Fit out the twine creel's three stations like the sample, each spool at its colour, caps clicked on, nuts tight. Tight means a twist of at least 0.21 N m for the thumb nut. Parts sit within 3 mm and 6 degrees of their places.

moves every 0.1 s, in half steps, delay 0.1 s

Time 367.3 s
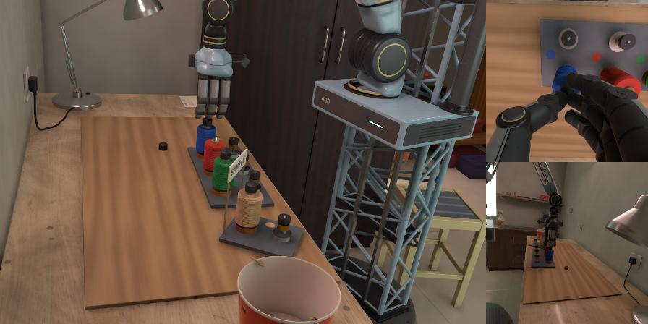C525 R491618587500600499525499403000t500490676i530505678m500509678r470507677e559456595

R499518502t500504499i500499500m500496500r500500501
R499522502m500496500
R499524502
R499524502
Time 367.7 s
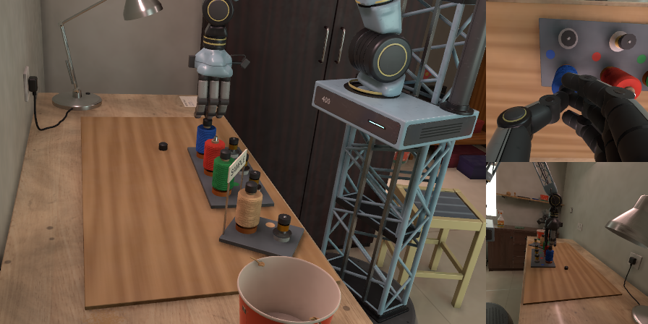C525 R491618587500600499525499403000t500491675i530502676m500510677r470505677e559456595

hold
hold
R500518500
R500510500m500496500r500501500
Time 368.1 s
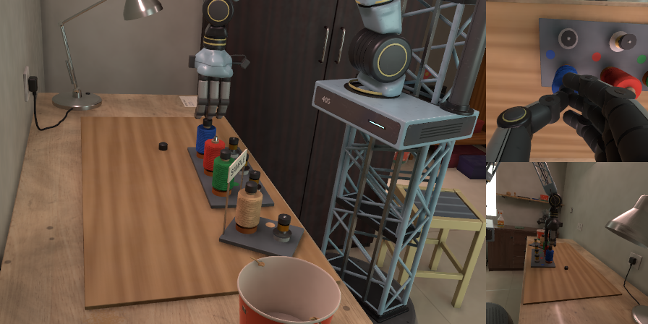C525 R491619587500600499525499403000t500491675i530502677m500510677r470505677e559456595

R499506502t500498500i500506501m500501501r500505501
R499502502t500489500i500515501m500509501r500513501
R499500502t500483501i500518501m500513501r500518501
R500500500t500484501i500517501m500514501
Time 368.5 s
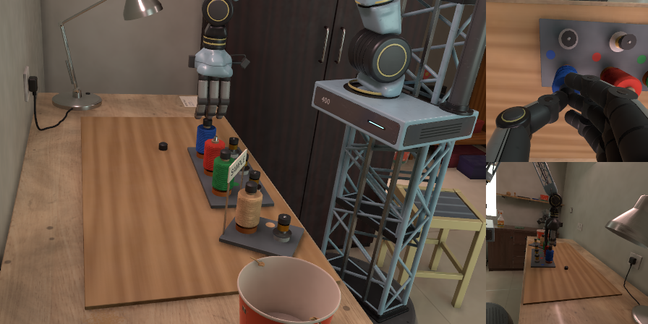C525 R491618587500600499525499403004t500486676i530511677m500513678r470513678e559456595

R500500500t500489500m500509500r500509500
R500504500
R500508500
R500512500i500501500
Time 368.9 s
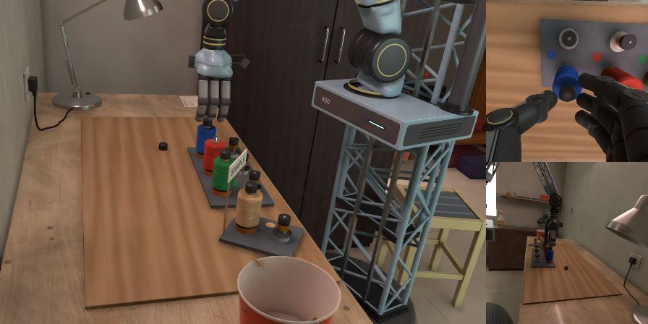C525 R491619587500600500525499403028t500473676i530524678m500524678r470525678e558456595

R500516500
R500518500t500502500i500498500m500499500r500498500
R500516500t500505500i500494500m500495500r500495500
R500510500
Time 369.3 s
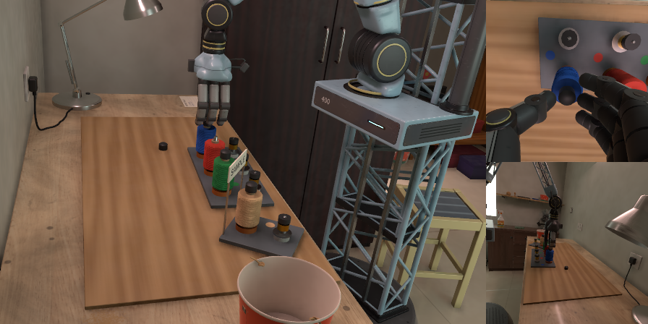C525 R491622587500600500525499403029t500473676i530524678m500525678r470525678e556457594

R502506501t500505500m500495500r500495500
Rt500501500i500500499m500500499r500500499
Rt500503498i500499499m500499499r500500499
hold
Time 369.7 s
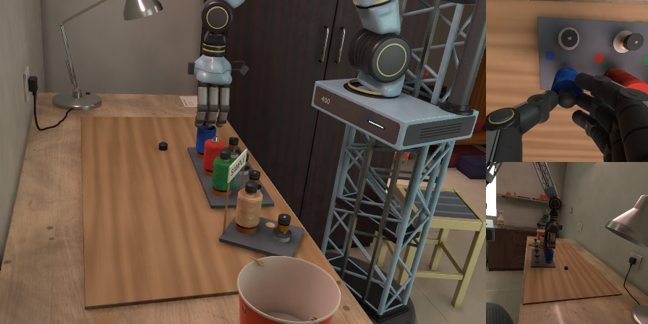C525 R491623587500600500525500403023t500476676i530519678m500523678r470520677e555458594

Rt500505499i500498500m500496500r500498500
Rt500504499
R500498500
R500496500
R500496500m500496499
R501496498
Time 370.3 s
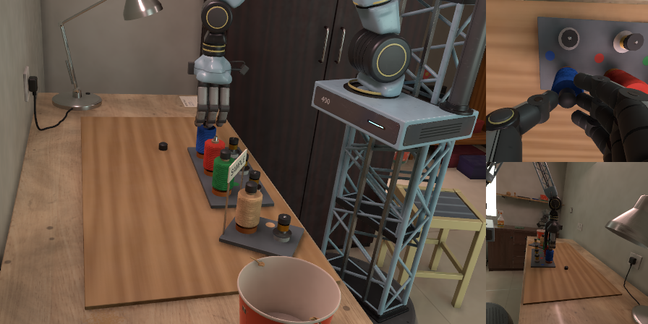C525 R491623587500600500525499403023t500477676i530517678m500522679r470518677e555458594

R501496498
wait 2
R500498500t500503499m500497499
R500500500t500501500m500499500
Rt500499500m500501500
Ri500501500r500501500
Rt500499500i500502500m500501500r500502500
Rt500499500m500501500
Rt500497500i500503500m500503500r500503500
hold
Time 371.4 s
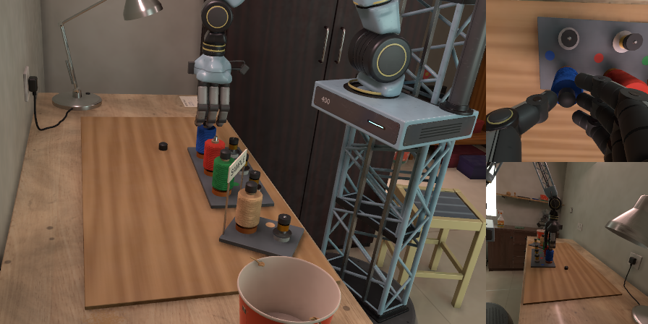C525 R491623587500600500525499403027t500474676i530519678m500524679r470520677e555457594

Rt500498500i500504500r500503500
R500496500t500500499i500504500m500500499r500503500
R500492500t500501500r500503501
R500478500
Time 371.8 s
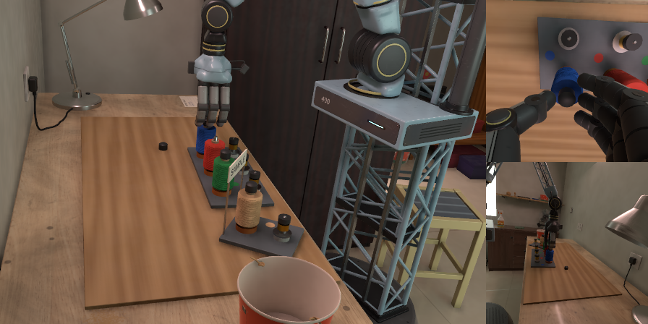C525 R491622587500600500525499403030t500473676i530524678m500525678r470523677e556457595

R498466501t500498500i500503500m500502500r500503500
R488456505r500503500
R470456511
R443470520
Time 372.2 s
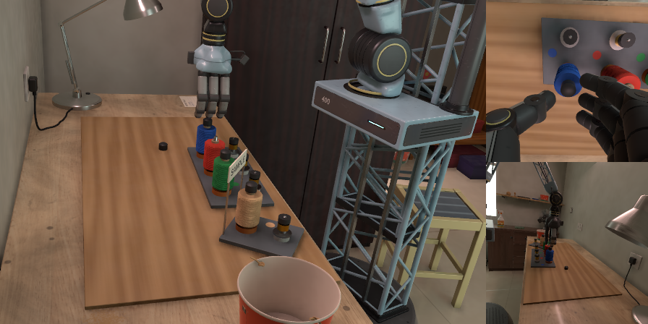C525 R488614588500600499525499403033t500471676i530526678m500527678r470526678e561455596

R420492528e456520494
R406516533
R407534531
R422556529501500502500
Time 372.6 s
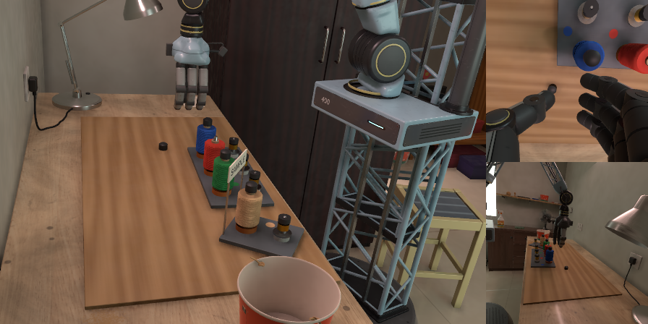C525 R470615595501600499525499403033t500471676i530526678m500527678r470527678e548461596

R438574523
R457586515
R470588511
R484578506
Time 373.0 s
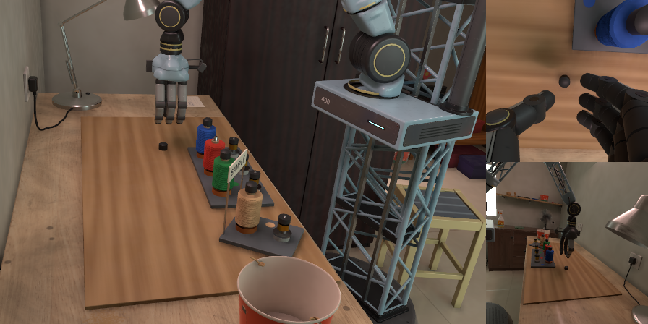C525 R461630598501600500525500403033t500471676i530526678m500527678r470527678e535469596

R496564501
R500544500
R500528500
R500514500
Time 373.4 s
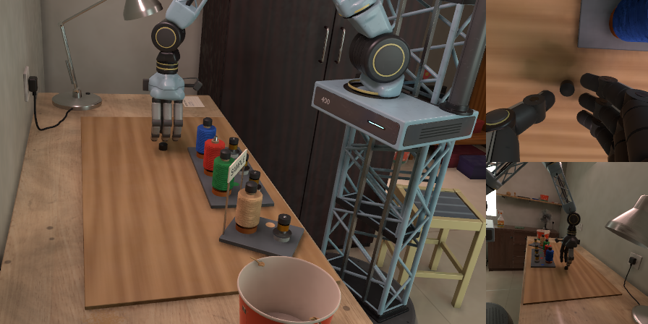C525 R459642599500600500525500403033t500471676i530526678m500527678r470527678e524477596

hold
hold
hold
R500508500
R500520500
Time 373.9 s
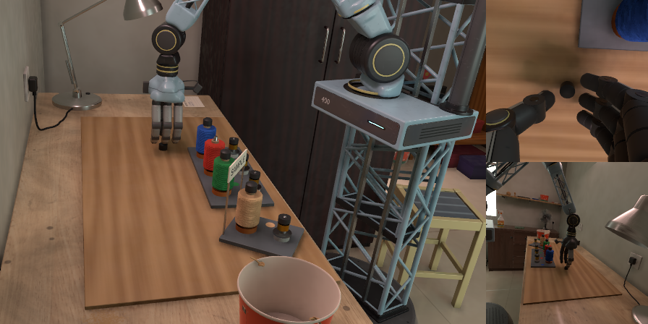C525 R459643599500600500525500403033t500471676i530526678m500527678r470527678e524478596

R500528500
R500528500
R500520500
R502514501t500501500i500499500m500498500r500499500
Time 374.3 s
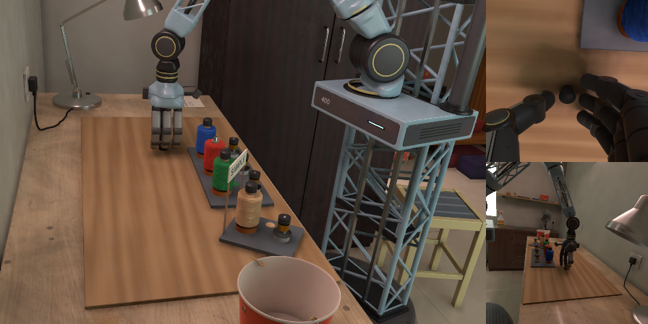C525 R459648599500600500525500403033t500471676i530526678m500527678r470527678e520481596

R502508501t500505500i500496500m500495500r500495500
R500504500
Rt500505500i500496500m500495500r500495500
Rt500505500i500496500m500495500r500495500
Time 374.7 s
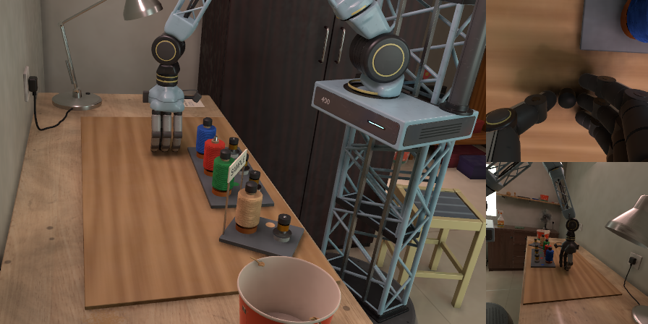C525 R459650599500600500525500403027t500474676i530524678m500523678r470524678e520481596

Rt500499500i500496500m500499500r500495500
Rt500499500i500496500
Rt500503499i500501500m500497499r500501500
Rt500507498i500500499m500496499r500500499
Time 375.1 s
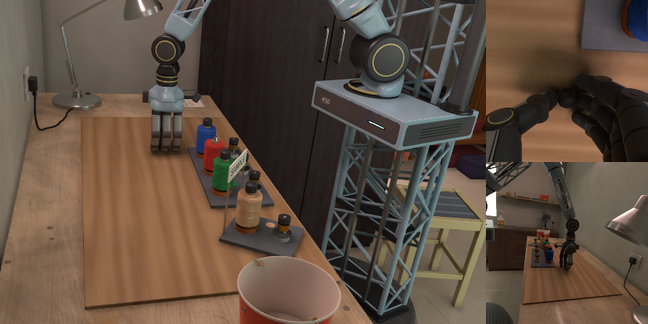C525 R459650599500600500525500403025t500474676i530519678m500522678r470518678e520481596

R499498502
R499486502m500495499
R502466501r500499500e521480493
R505438497m500494498e541464493
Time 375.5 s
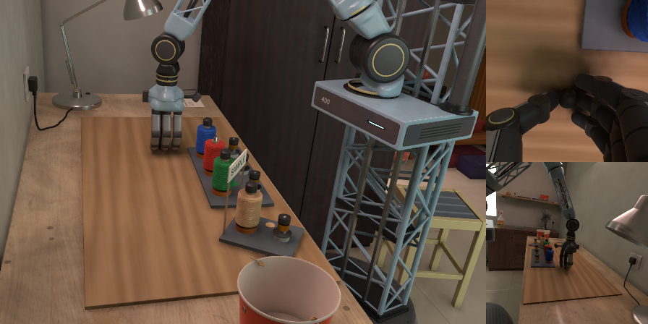C525 R459648599500600500525500403022t500477675i530519677m500523679r470518677e522479596

R508414492e559452495
R514400485
R525398476
R540408461
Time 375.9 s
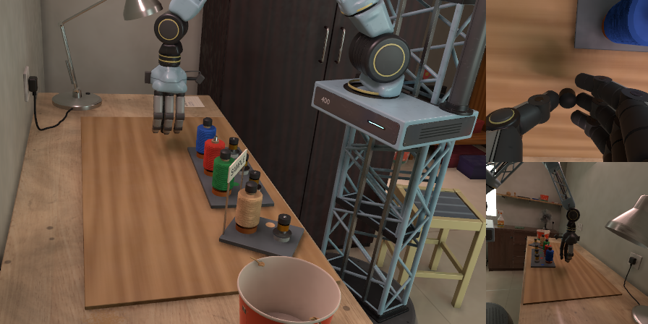C525 R461630597499600500525500403022t500477675i530519677m500523679r470518677e536468595

R553422450
R564444439
R573464430
R578482426
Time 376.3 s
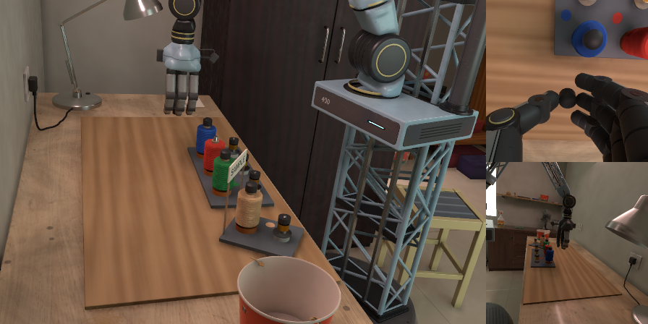C525 R473615586499600500525500403022t500477675i530519677m500523679r470517677e552459592

R579494424
R578502426
R573506429
R562512440
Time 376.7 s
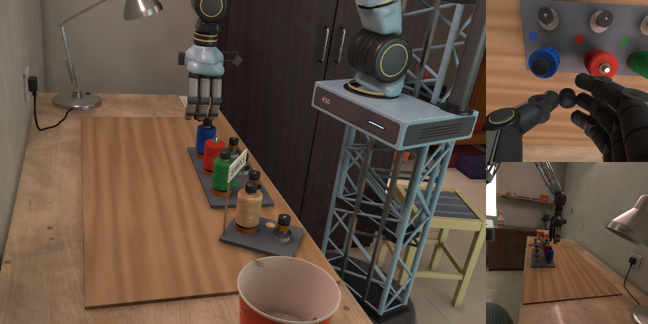C525 R489614570499600500525501403022t500477675i530519677m500523679r470517677e562456588

R548516453
R529518470499500498500
R516518486e494504484
R505512495
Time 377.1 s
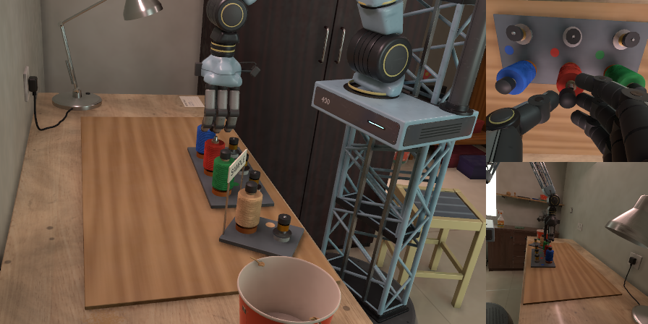C525 R497618561500600500525500403022t500477675i530519677m500523679r470518677e563456585

hold
hold
hold
hold
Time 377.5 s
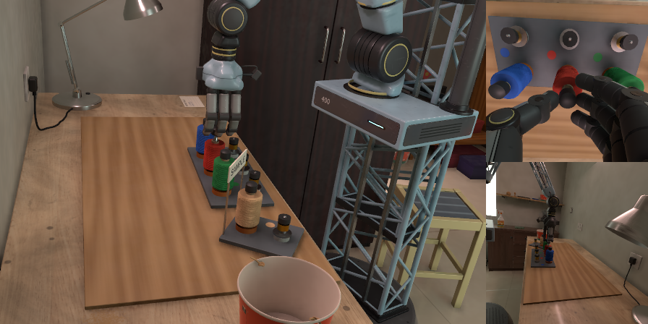C525 R498619561500600500525500403022t500477675i530519677m500523679r470517677e563456584

R500504500
R500506500
R501510498
R501510498
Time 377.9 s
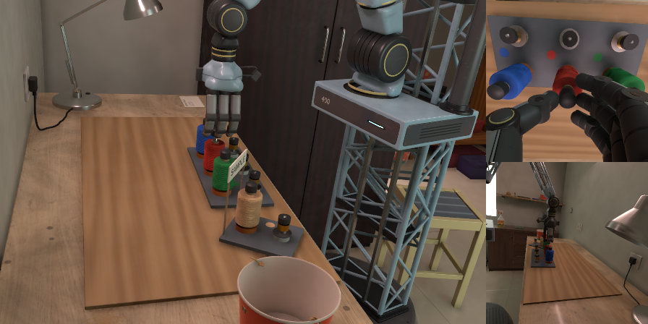C525 R498620561500600500525500403022t500477675i530519677m500523679r470517677e562457584

R500510500
R499508502
R500508500
R500508500
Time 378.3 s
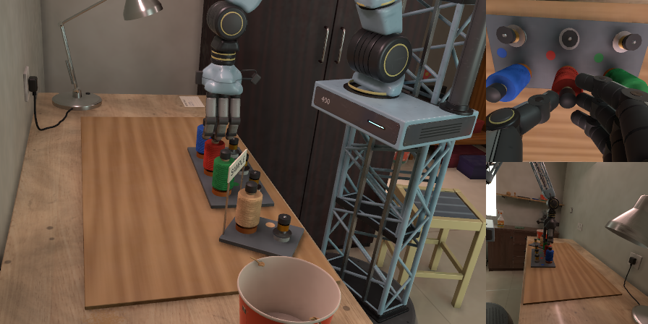C525 R498622561500600500525500403022t500477675i530519677m500523679r470517677e560458583

hold
hold
R500500500
hold
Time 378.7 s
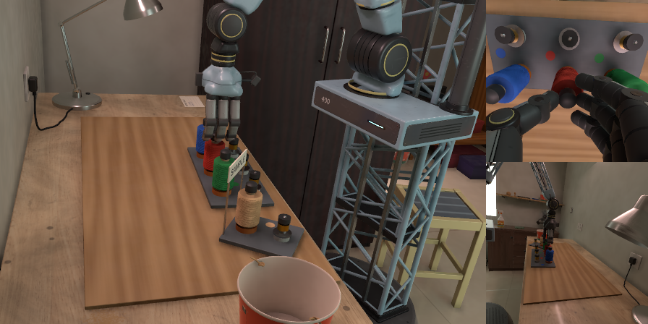C525 R498622561500600500525500403022t500477675i530519677m500523679r470517677e560458583

Rt500503499m500495498
Rt500501500m500498500
R500502500t500499500m500501500
Ri500501500r500501500
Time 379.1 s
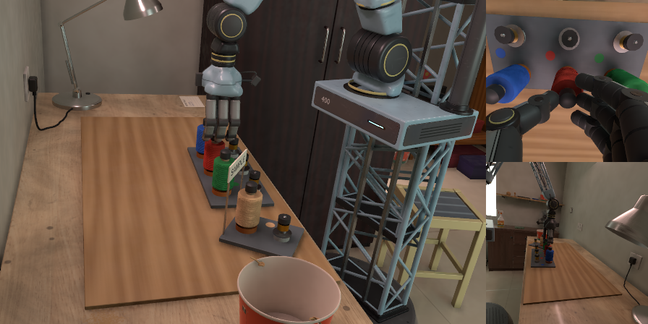C525 R498622561500600500525500403023t500477676i530519677m500523679r470517677e560458583

Rt500499500i500502500m500501500r500502500
R500500500t500499500m500501500
R500498500t500498500i500503500m500502500r500503500
R500496500t500497500i500501500m500502500
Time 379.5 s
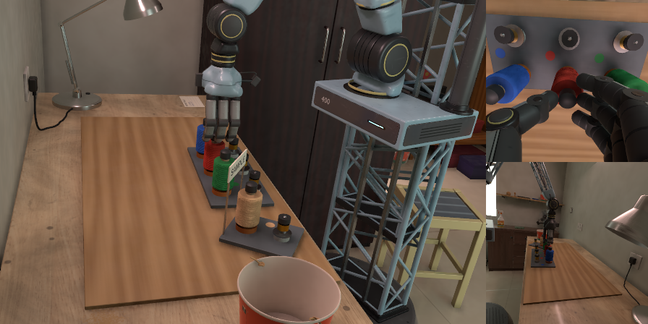C525 R498623561500600500525500403026t500475676i530521677m500525679r470519677e560458583

R500494500t500498500
R500488500i500501501r500504501
R500480500t500502500m500496499r500500501
R500480500t500505500i500497501m500493499r500497501
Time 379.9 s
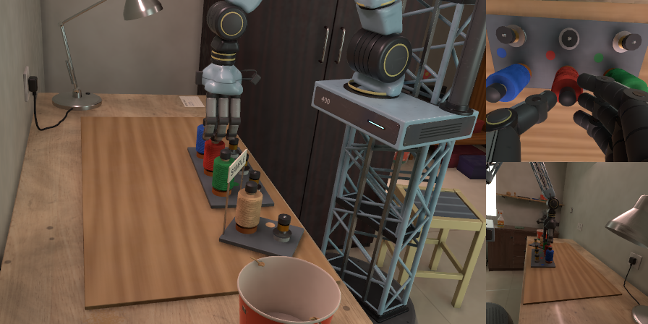C525 R498621561500600500525500403029t500473676i530523677m500526679r470522678e560457583

R500484500
R500490500t500505500i500496500m500495500r500495500
R500494500t500505500i500495500m500495500r500494500
Rt500505500i500495500m500495500r500494500
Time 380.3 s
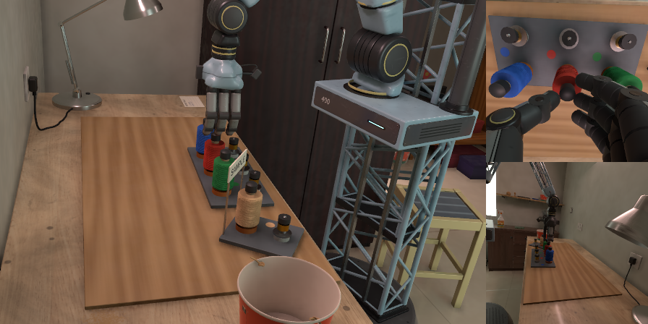C525 R498618561500600500525500403016t500479676i530519678m500518678r470517678e563456585

Rt500505500i500495500m500495500r500494500
Rt500505500i500495500m500495500r500494500
Rt500505500i500495500m500495500r500494500
Rt500505500i500495500m500495500r500495500
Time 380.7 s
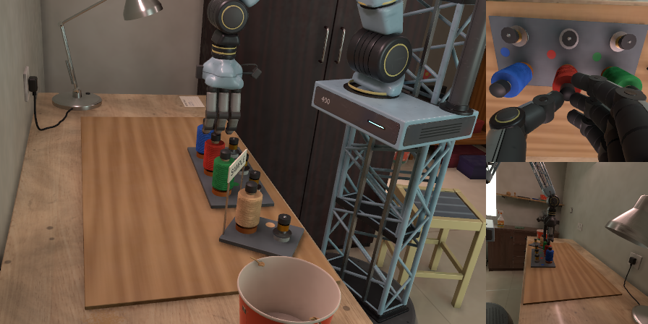C525 R498618561500600500525500403005t500485676i530513678m500512678r470510679e563456585

Rt500505500i500495500m500495500
R500502500t500505500i500495500m500496500
R500504500t500502499i500499499m500498499r500498499
R500510500t500511495i500495497m500493497r500494497
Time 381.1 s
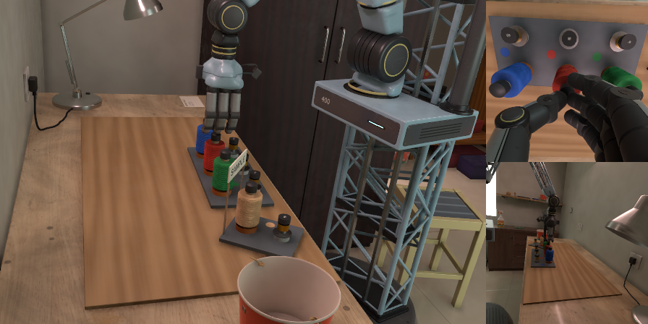C525 R498618561500600500525500403000t500489676i530508678m500509678r470507678e563456585

R500514500t500507497i500497499m500495498r500496498
R499518502t500502499i500500501m500498500r500499500
R499520502t500501500m500497500r500502501
R499522502t500503499i500501500m500496500r500499500
